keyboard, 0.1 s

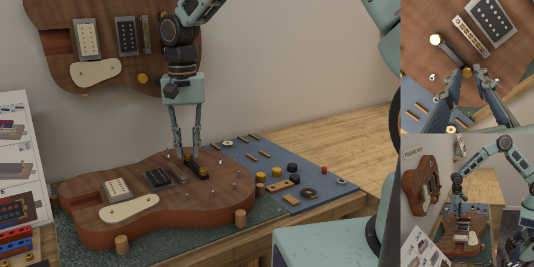R -46 316 720, 0 100 1, -100 0 0, 26. Base. Camera 412, -2 36 93, 100 5 0

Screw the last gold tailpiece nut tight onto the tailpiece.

> x16
